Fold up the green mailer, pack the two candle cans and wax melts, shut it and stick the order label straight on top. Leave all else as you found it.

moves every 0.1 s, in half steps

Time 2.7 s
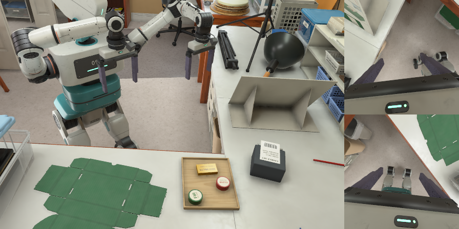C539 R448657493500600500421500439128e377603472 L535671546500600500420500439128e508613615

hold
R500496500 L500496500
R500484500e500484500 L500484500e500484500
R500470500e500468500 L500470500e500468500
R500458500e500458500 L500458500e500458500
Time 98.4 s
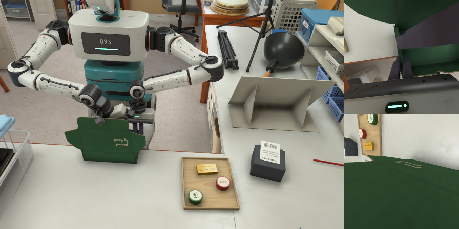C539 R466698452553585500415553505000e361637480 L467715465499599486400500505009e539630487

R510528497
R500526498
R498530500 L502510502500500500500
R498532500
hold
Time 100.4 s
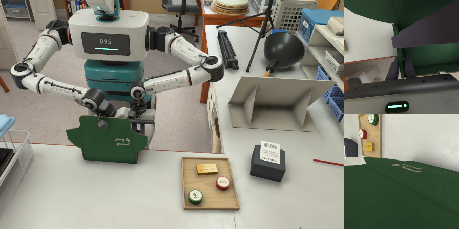C539 R468701452555584498416555504000e361640480 L467716465499599486400500505018e540631487

R494536500
hold
hold
R492536501504500506500
hold
L502504496
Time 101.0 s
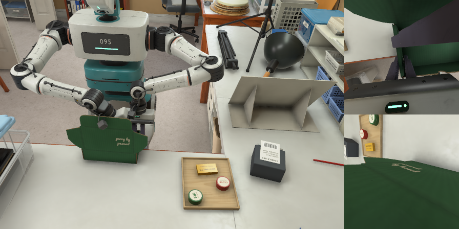C539 R468701452556583498417556504000e361641480 L467716465499599486400500505018e540631487

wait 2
L502502496
hold
R492532501
R494518500505498508500
R494500500505494508500 L500502498500500500482
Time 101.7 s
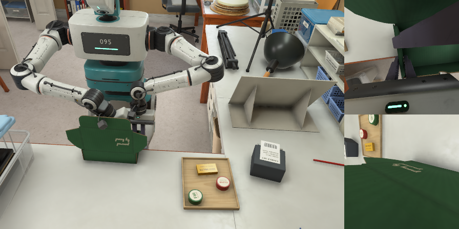C539 R467701452555584499416555504000e361640480 L468716465499599486400500505018e540631487

R478478499502496504500e488478499
R454458499
R428462499500500506500
R414482498501500512500
R413494492499500520500
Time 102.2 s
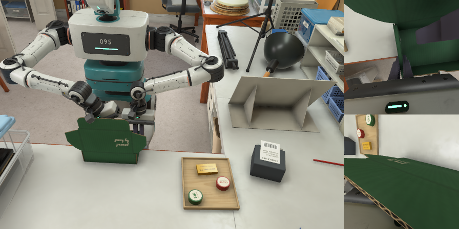C539 R453694451550587500413550503000e351634482 L468716465499599486400500505009e540630487

R417502487500500530500e482458503 L502502496
R419504485500502534500e500456498 L506502472
R421504483498502536500 L512502443
R426508473498502536500 L511502429
R433512462498502536500 L512502431
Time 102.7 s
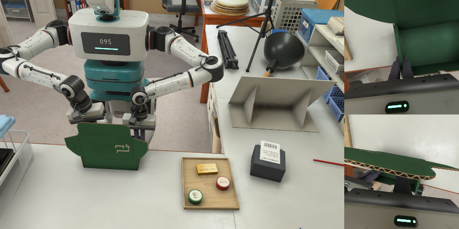C539 R431695446522598499403522504000e350625482 L469716455499599486400500505009e539630486

R439512456496502534500 L514502431e487496491
R445510457496502532500 L514502435e487496491
R466508474497502520500 L508502461e490498493
R489504491 L503502488
R498500498500500502500
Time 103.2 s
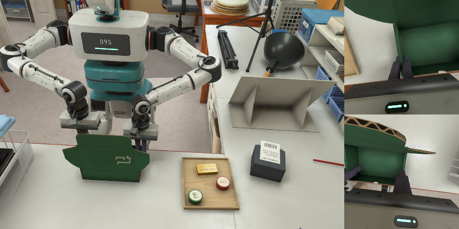C539 R420697438500600497400500506000e356622480 L472716442499599486400500505009e537629485

hold
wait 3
R500500500
L498500502
hold
hold
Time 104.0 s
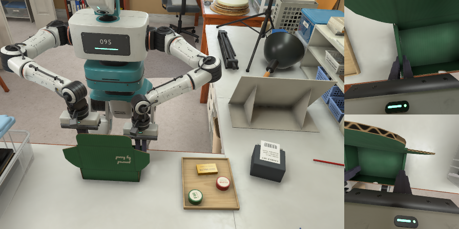C539 R420697438500600497400500506000e357622480 L472716442499599486400500505009e537629485

hold
L500500500500502500515
hold
hold
hold
hold
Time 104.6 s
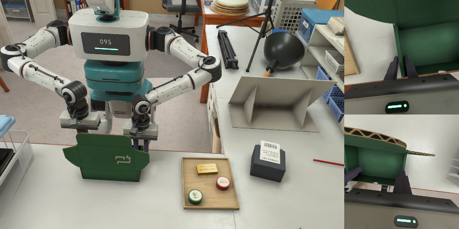C539 R420697438500600497400500506000e357622480 L472716442499599486400500506024e537629485

hold
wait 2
R488500503500488496510 L500466498
R476498508500474494515 L500430496500500500503
R467492514499468492500 L500416494
R467488518501468492523 L505424492500500500520
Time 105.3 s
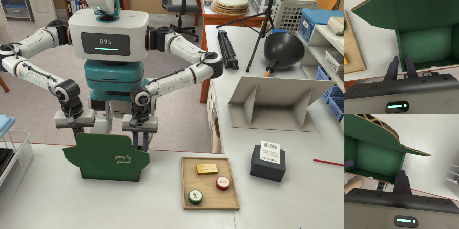C539 R416696440504600497401504490000e349622482 L472704442499599486400500506024e538625486

R467486520502466494500e453494517 L531450480500496500500
R467486520502466494515e453496519 L560476466498494498527
R471488518500466494500e457498519 L574488459498492500500
R475492514498466494504 L573488457498492500518
R479496509496466496500 L573486457496492500500e524492523
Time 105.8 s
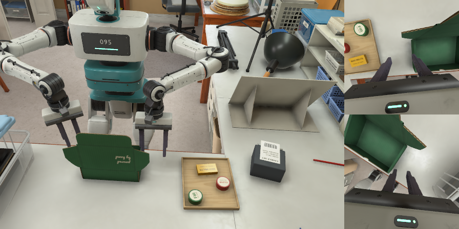C539 R407693445511599498410510458034e337622487 L487696433499599484400500500079e545622491

R481498509496466496505 L573488457496492498500
R483498509496466496500 L569494449498494498500
R482496507496466498504 L566502440500494498500
R482496507496466498500 L564506436500494500500
R482498507496466496505 L564506436498494500500
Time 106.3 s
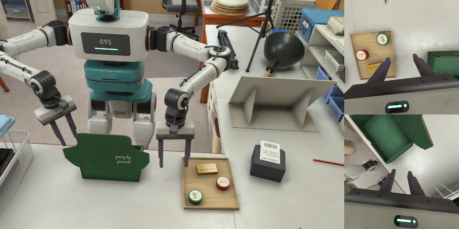C539 R402692447515599498428509431043e330623491 L506695418501599484400500494079e546623492

R482498507494466496500 L562504436498492498500
R482496507494466496504 L562504436498492498500
R482496507496466496500 L564504436498494498500
R483498509496466496505e483498513 L560504440498494500500
R483498509494466496500 L534504462
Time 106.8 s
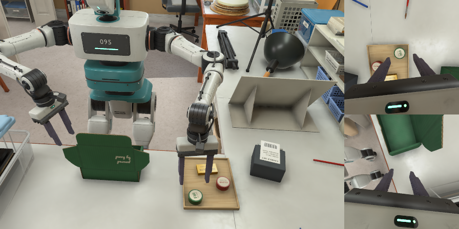C539 R398691449519598499455508411057e324624495 L523696401501599483401499488079e538625486

R482496507494470496500 L511502485498498498500
R490498505498482498500
R498500502500494500500
R500500500
hold
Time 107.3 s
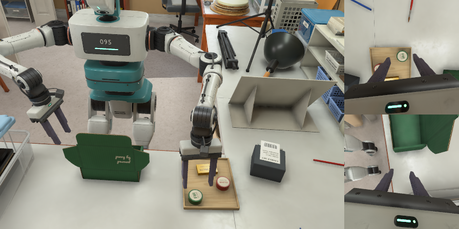C539 R395691450521598499469506405057e322625497 L524696399502598483401500487079e537626485

hold
hold
L500498500
L500498498
hold
hold
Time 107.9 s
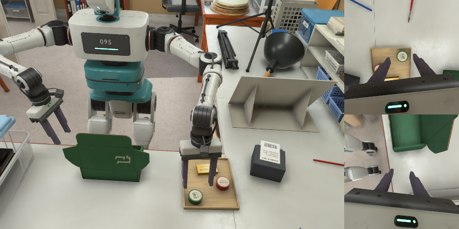C539 R395691450521598499469506405057e322625497 L524696399502598482401500487079e537626485

hold
L498532500e496504496
L496562500500500500496e496518494
L498568500
L498558500500500500494
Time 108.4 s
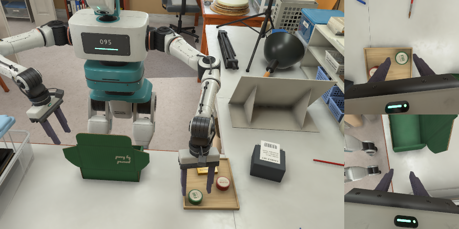C539 R395691450521598499469506405057e322625497 L524708399502598483401500487073e536629484

L498548500
L498540498
L500522498
L500508500
hold
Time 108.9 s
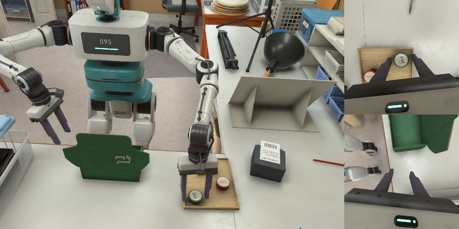C539 R395691450521598499469506405057e322625497 L524714399502598482401500487073e534633483

L500506502500500500474
hold
hold
hold
L506506502
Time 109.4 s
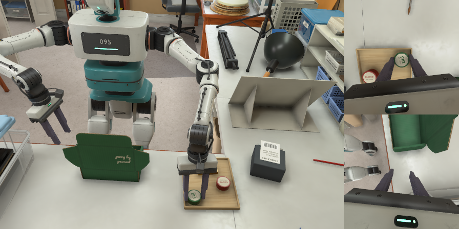C539 R395691450521598499469506405057e322625497 L523714399501598482401499487051e535633483

hold
hold
hold
L500462506502502498500
L493420514
L472406530
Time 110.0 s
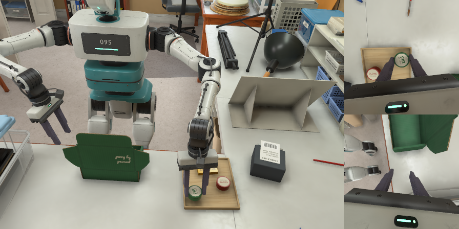C539 R395691450521598499469506405057e322625497 L523706400502598482401500488051e537629485

L455426547500502500500e534454528
L440456562502504500500e532468528
L429480573502504502500e528486524
L425492577502504502500e524492523
L425494577502504502500e515490515
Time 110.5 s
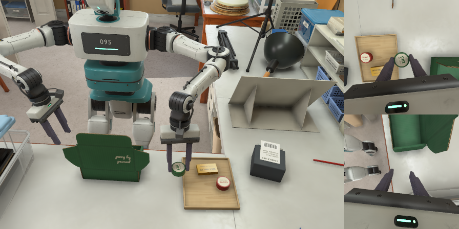C539 R395691450521598499469506405057e322625497 L506694417502598482400500491051e546622492

L418494565502506500500
L411496548502506500500
L401498526502506502500
L395500513502506502500
L392500507500506500500e437492454
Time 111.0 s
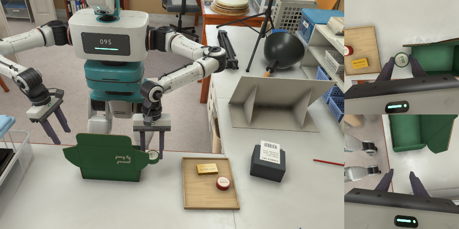C539 R395691450521598499469506405057e322625497 L481693428501598483400500496051e539621486

L392500505500506500500e431488456
L392500505500506502500
L392500503500506502500
L394500503500506500500
L394502505498506500500
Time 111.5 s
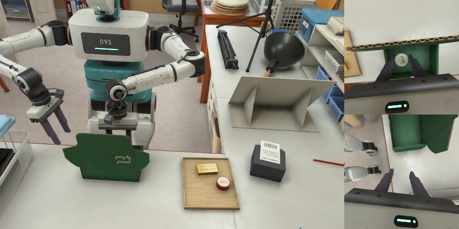C539 R395691450521598499469506405057e322625497 L451693429500599483400501501051e517620475

L396514505498506502500e416502477
L404522504500506502500
L442516502
L480506501498502502500
hold
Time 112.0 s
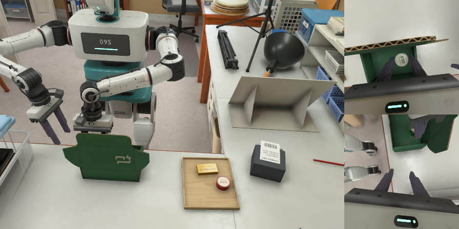C539 R395691450521598499469506405057e322625497 L432697430499599483400500505051e501622471

hold
L502532498
L502562498
L502570498
L500558498
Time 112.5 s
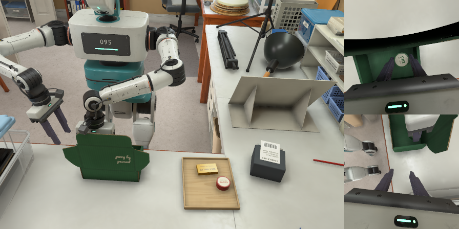C539 R395691450521598499469506405057e322625497 L432707430499599483400500506051e501627471

L500546500
L500534500500500500511
L500518500
hold
hold
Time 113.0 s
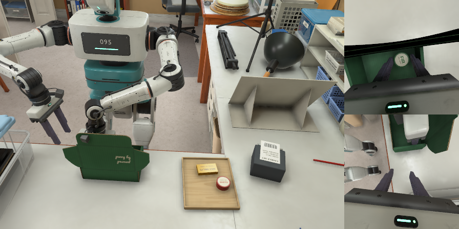C539 R395691450521598499469506405057e322625497 L432715430499598483400500506062e500632471

hold
hold
L500462500e504474500
Re500500500 L500426500e506454500
L500414500
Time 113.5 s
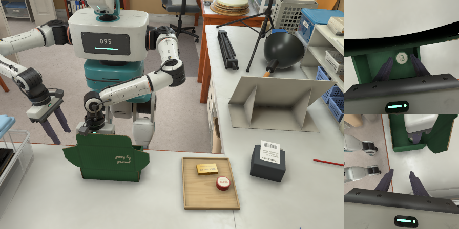C539 R395691450521598499469506405057e322625497 L432705430499598483400500506062e501627471

L508424501500500500508
L542450501
L578480503500498498515
L596496502502496500500e580490521
L596498502502496500514
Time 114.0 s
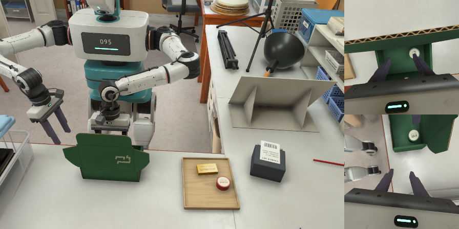C539 R395691450521598499469506405057e322625497 L450696430499598482400499504085e515621474

L596496504500496500500
L596496504500496498507
L598498504502496498500
L596498502502496500507e569500542
L596496502500496500500e563494544
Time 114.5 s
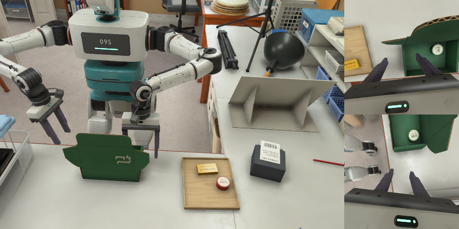C539 R395691450521598499469506405057e322625497 L476695431499598482400499500098e536621484

L596496504500496498508
L597498506502496498500
L596496502500496500500
L596500502500496500500
L596504502500496498500
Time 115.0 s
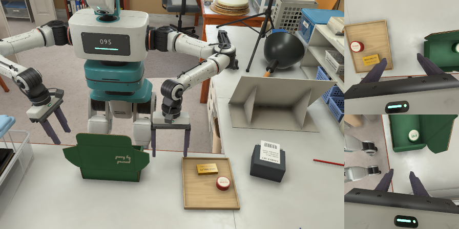C539 R395691450521598499469506405057e322625497 L503694432500598482400499497106e551622498

L594504502502496498500
L594504502502496500500e531502544
L594504500500496500500e529502544
L594504500500496498500e525506540
L594504502500494498500e520506537
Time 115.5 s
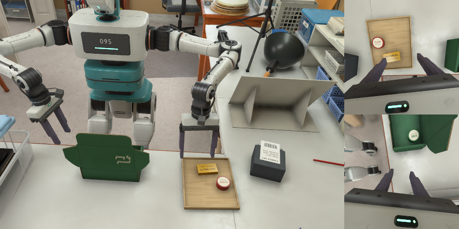C539 R395691450521598499469506405057e322625497 L529695432501599483400500493106e560624510

L588504502e516504531
L556502500
hold
hold
hold
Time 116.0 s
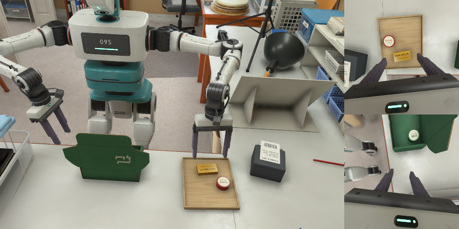C539 R395691450521598499469506405057e322625497 L538696432501598483400500492106e562624515

hold
hold
L500536500500500500497
L502570500500500500496
L504574500
L500560500
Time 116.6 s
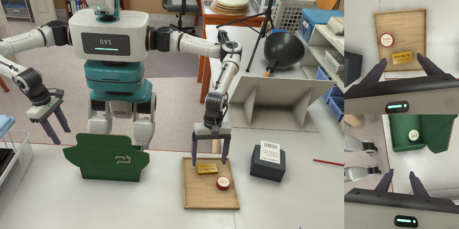C539 R395691450521598499469506405057e322625497 L539707432502599483400500492102e562627514

L498552500
L500544500
L500526500
L500508500
L500500500500500500497
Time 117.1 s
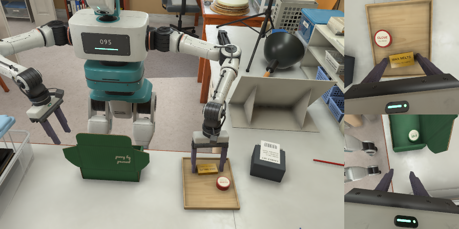C539 R395691450521598499469506405057e322625497 L539716432501599483400500492102e561630512

L500500500500500500472
hold
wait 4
L500500500500500500494
hold
hold
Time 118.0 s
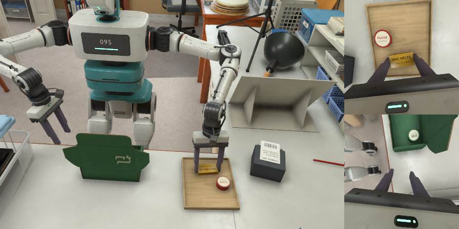C539 R395691450521598499469506405057e322625497 L539716432501598483400500492079e561630513

L502458500
L496418500
L472408502e500472504
L446424505500502500500
L424448507
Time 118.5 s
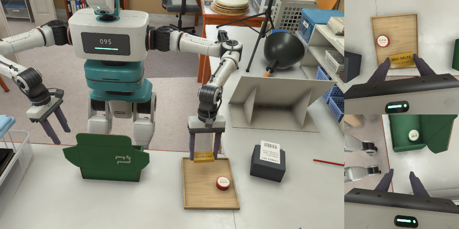C539 R395691450521598499469506405057e322625497 L531697433501598482400500493079e562625514

L410472510502504500500
L404486508502506500500
L402492508e473488458
L400494510500504502500e471488458
L400492510500506502500e467488456
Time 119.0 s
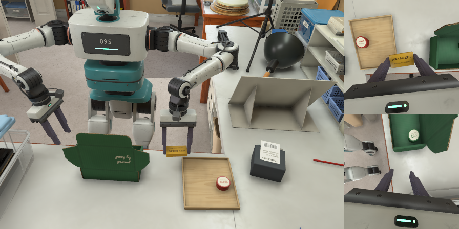C539 R395691450521598499469506405057e322625497 L504694436501598483400500497079e555622503

L400496510
L400498508500504500500
L400498508500506500500
L402500510
L402500510500504502500e441490452
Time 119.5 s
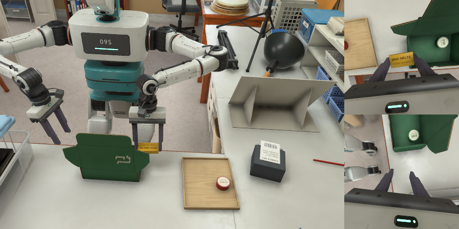C539 R395691450521598499469506405057e322625497 L477694438501599483400501500079e542621489

L400500508498506502500e437490454
L400498508e433494456
L402502510500504502500e427498459
L404512510500506502500e425502463
L414524508
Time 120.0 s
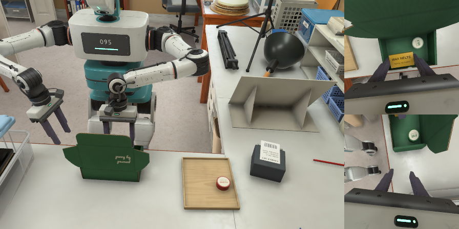C539 R395691450521598499469506405057e322625497 L450695441499599483400500505079e523619477

L448518505
L482506503
hold
hold
L500534500
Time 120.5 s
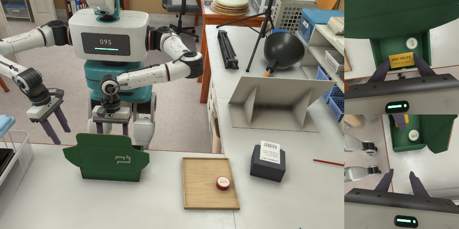C539 R395691450521598499469506405057e322625497 L446698441499598482400500505079e518620475

L500566502
L502576504
L500568504
L500552502e496520498
L500536500500502500511
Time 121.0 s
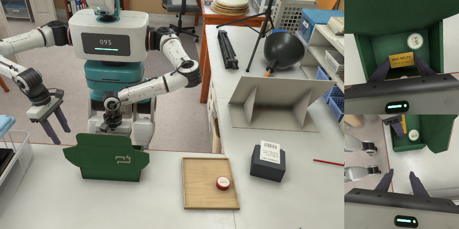C539 R395691450521598499469506405057e322625497 L446715442499598482400500505079e516629474

L498518500
L500506500500500500500
hold
L500498500
hold
hold
